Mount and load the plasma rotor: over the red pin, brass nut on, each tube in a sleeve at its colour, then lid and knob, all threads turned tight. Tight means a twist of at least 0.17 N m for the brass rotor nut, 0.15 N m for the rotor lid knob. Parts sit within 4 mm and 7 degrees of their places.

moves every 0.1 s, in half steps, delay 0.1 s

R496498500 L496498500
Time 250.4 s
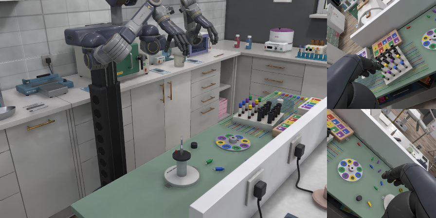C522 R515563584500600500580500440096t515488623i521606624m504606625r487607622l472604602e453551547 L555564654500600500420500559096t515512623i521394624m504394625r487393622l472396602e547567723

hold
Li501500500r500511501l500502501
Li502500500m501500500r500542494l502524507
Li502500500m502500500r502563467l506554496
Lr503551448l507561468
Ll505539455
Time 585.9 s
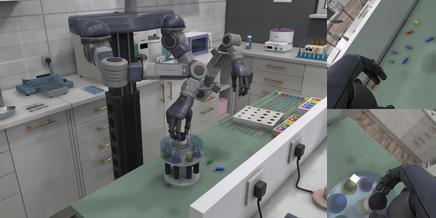C522 R515621490500600500437500422039t515520624i523574625m506574626r490541564l478540559e456567499 L583606564500600500472500596046t515484625i524423626m506423626r490460566l479461560e549620614

Rr500499501
R496498502r500499501
hold
hold
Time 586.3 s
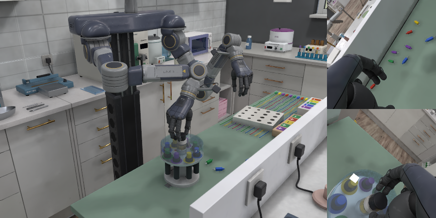C522 R515621490500600500437500423039t515520624i523574625m506574626r490540566l479540559e456567500 L583606565500600500472500596046t515484625i524423626m506423626r490460566l479461560e549620614

R500498502500474500500e489468491
R500498500500446500500e468438482
R496498500500426500500e447444478
R494498501500410500500
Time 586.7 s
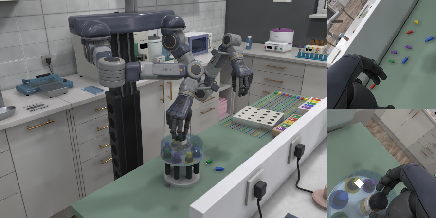C522 R516621490500600500460500408039t515520624i523574625m506574626r490540566l479540559e450558496 L583606565500600500472500596046t515484625i524423626m506423626r490460566l479461560e550620614

R496500500500404500500
R498500500502404500500
R498498502502404500500
R498498502500404498500e403492498
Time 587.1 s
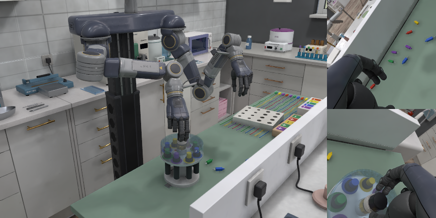C522 R515621490499600500533501405039t515520624i523574625m506574626r490540566l479540559e430556493 L583606564500600500472500596046t515484625i524423626m506423626r490460566l479461560e550620614

R498498500500410498500
R498498500502416500500
R500498500502422500500e454494506 Le500500498
R500498500502430498500
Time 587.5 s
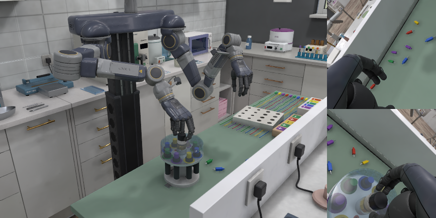C522 R515621491499600500585501447039t515520624i523574625m506574626r490540566l479540559e415554494 L583606564500600500472500596046t515484625i524423626m506423626r490460566l479461560e549620614

R500498500500434498500
R500498500500434498500
R500498500500434498500
R498498502500432500500
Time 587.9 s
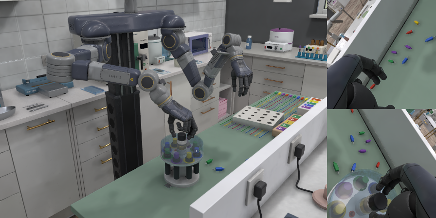C522 R515621490500600500600500495039t515520624i523574625m506574626r490540566l479540559e412561495 L583606564500600500472500596046t515484625i524423626m506423626r490460566l479461560e549620614

R498498502500424500500
R500500502500414500500
R500500502500406500500
R500498502500402500500e595504498
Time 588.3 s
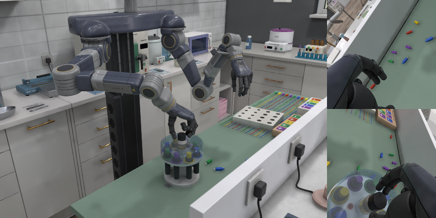C522 R515621490500600500585500553039t515520624i523574625m506574626r490540566l479540559e424570494 L583606564500600500472500596046t515484625i524423626m506423626r490460566l479461560e549620614

R499498504500402500500
R498498502498402500500i500499500m500499500e612482510
R498498502498416500500t500505500i500495500m500494500
R498496502500438500500
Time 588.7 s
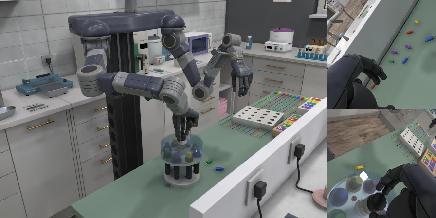C522 R515621490500600500526500596038t515520624i523573625m506573626r490540566l479540559e446567496 L583606564500600500472500596046t515484625i524423626m506423626r490460566l479461560e549620614

R496498502500464500500i500495500m500494500
R496500500498486500500t500504500i500495500m500494500
R496500500t500499500i500495500m500494500
Ri500497500m500494500
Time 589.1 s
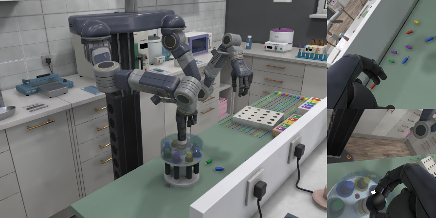C522 R515621490500600500503500600027t515524624i523567626m506565626r490540566l479540559e451566497 L583606564500600500472500596046t515484625i524423626m506423626r490460566l479461560e549620614

Rt501509498i500495499m500496498
R496500500500518500500t503527492i499488496m500489494r500500497l500500498e485498494
R496500499500542500500t504540484i497481493m499482490
R496498500500566500500t505541482i497480492m499481490r500500497l501500497
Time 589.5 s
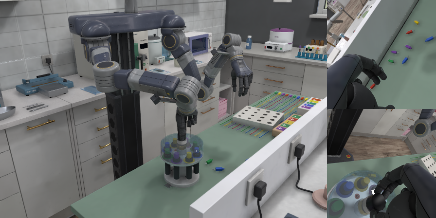C522 R515621490500600500513500599023t514526624i524564625m506563625r490540564l479540558e446567496 L583606565500600500472500596046t515484625i524423626m506423626r490460566l479461560e549620614

R496498500498588500500t506540482i497478492m499480490r500500497e404514486
R496498500498598500500r500500497l501501498
R496498500500602500500r500500497l500500498e399502498
R498496502500598498500r500500497l500500498
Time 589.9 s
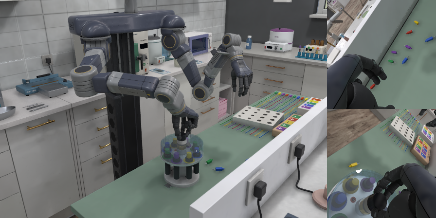C522 R515621490499600500572500569020t513528624i525563625m503562624r490540561l479540555e424569494 L583606564500600500472500596046t515484625i524423626m506423626r490460566l479461560e549620614

R498496502498590498500e430474505
R498496502498584500500t507540481i495479491r500501497l500501498e454446502
R498496502498574500500e478434499
R498496502498566500500
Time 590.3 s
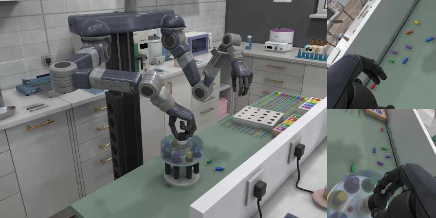C522 R515621490500600501600500509020t514528624i524564625m503561624r490540558l479540553e413560495 L583606564500600500472500596046t515484625i524423626m506423626r490460566l479461560e549620615

R498496502498564500500m503482491r499501499l500501498e506454499
R498498502500564500500e514480498 Le503500496
R498498502500566502500
R499498506500564502500r500502499
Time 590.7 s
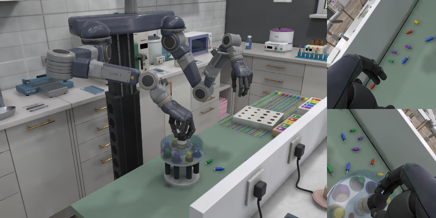C522 R515621490501600500592500460021t514527624i523564625m507563625r490541556l478542551e414553494 L583606564500600500472500596046t515484625i524423626m506423626r490460566l479461560e549620614

R499496506498558502500
R501496506500556502500
R501496506500556500500
R500496504500556500500e556502497
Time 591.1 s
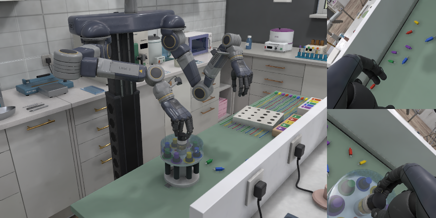C522 R515621490501600500565499424021t512528624i524564625m507563625r490543556l478542551e422555493 L583606564500600500472500596046t515484625i524423626m506423626r490460566l479461560e549620614

R500496504502558502500
R500496504502558502500
R499496504500556502500t512539482m497479490e559506503
R499496504500556502500
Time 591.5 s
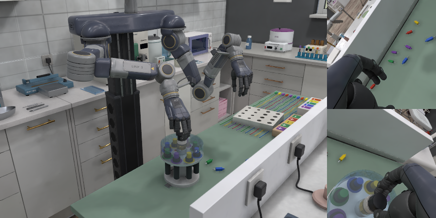C522 R515621490501600500528499404020t508528623i523562625m508564625r490543556l478542551e435556493 L583606564500600500472500596046t515484625i524423626m506423626r490460566l479461560e549620614

R496496502502556502500t516539482m498478490
R494494503502540502500e541506507
R496498502500488500500t521539481m499478489
R499498504
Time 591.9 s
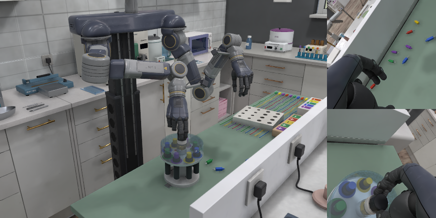C522 R515621490500600499498499400019t505529623i524561624m511564625r490543556l478542551e440557494 L584606564500600500472500596046t515484625i524423626m506423626r490460566l479461560e549620614

Rt521541480i497482492m494477488
hold
hold
Rt515530489i496486495m498484493
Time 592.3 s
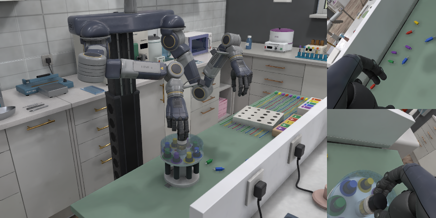C522 R515621490501600499508499400019t508528623i525561624m507563625r490543556l478542551e439557494 L583606564500600500472500596046t515484625i524423626m506423626r490460566l479461560e549620614

R500496504t505509499i499496499m501495499
R499496504500502500500t501499500i500501500m501501500
R499496504t501498500i500502500m501502500
Rt502497500i500503500m501503500
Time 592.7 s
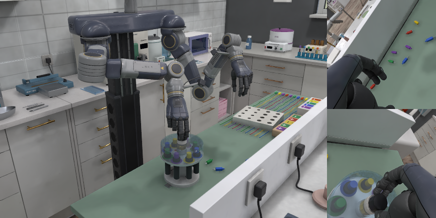C522 R515621490501600499507499400023t506527623i526563625m507566626r490543556l478542551e439557494 L583606564500600500472500596046t515484625i524423626m506423626r490460566l479461560e549620614

Rt502496500i500504500m501503500
Rt505489500i500513500m500511499r500499502l500499501
R498498500t505492501i499513500m499512499r500498506l500498505
Rt505495501i498508501m499507500r500498504l500499504
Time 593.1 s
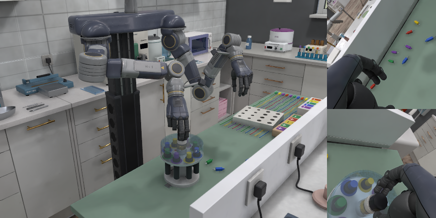C522 R516621491501600499507499400039t510519623i526572625m508573625r490542557l478541551e439557494 L583606565500600500472500596046t515484625i524423626m506423626r490460566l479461560e549620614

Ri499502500m499502500r500497504l501499506
R482486498t502493500i499507500m499506500r500499505
R461466497l501499504
R445450495t501494500r500501503l500500502
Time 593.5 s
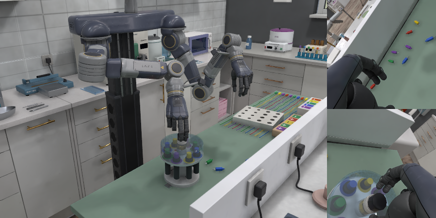C522 R513619490501600499507499400052t514513624i524580625m507581625r490540563l479539558e435555493 L583606564500600500472500596046t515484625i524423626m506423626r490460566l479461560e549620614

R433440492l500500501e436462500
R426436491502500502500r500500501e424456503
R429434493
R431436492
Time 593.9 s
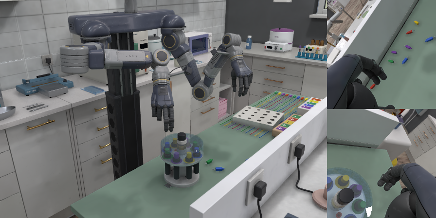C522 R498605488501600500507500400060t515509624i524584625m506584625r490540566l478539559e419547494 L583606564500600500472500596046t515484625i524423626m506423626r490460566l479461560e549620614

R433438492
R439444493e433494516
R445452495e445508515
R457462497e461504513
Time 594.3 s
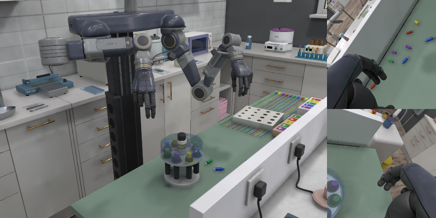C522 R484592486501600500507500400060t515509624i524584625m506584625r490540566l478539559e403545498 L583606564500600500472500596046t515484625i524423626m506423626r490460566l479461560e549620614

R471472497e477510507
R486484500e492514501
hold
R498500502
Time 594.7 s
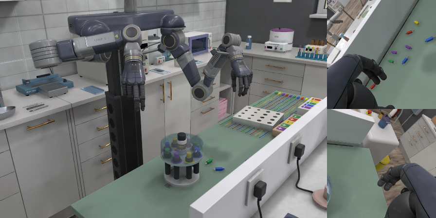C522 R479587485500600500507500400060t515509624i524584625m506584625r490540566l478539559e400546499 L583606564500600500472500596046t515484625i524423626m506423626r490460566l479461560e549620614

hold
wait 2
R500498502
R500496504
R500498504
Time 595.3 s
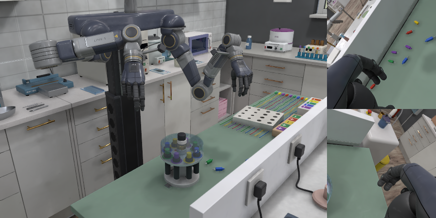C522 R479587485500600500507500400060t515509624i524584625m506584625r490540566l478539559e400546499 L583606564500600500472500596046t515484625i524423626m506423626r490460566l479461560e549620614

hold
hold
hold
hold
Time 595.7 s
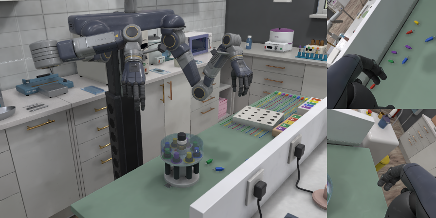C522 R479587486500600500507500400060t515509624i524584625m506584625r490540566l478539559e400546499 L583606564500600500472500596046t515484625i524423626m506423626r490460566l479461560e549620614

hold
hold
hold
hold
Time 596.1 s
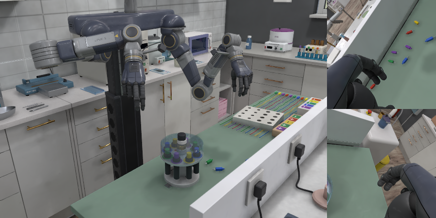C522 R479587486500600500507500400060t515509624i524584625m506584625r490540566l478539559e400546499 L583606564500600500472500596046t515484625i524423626m506423626r490460566l479461560e549620614

done
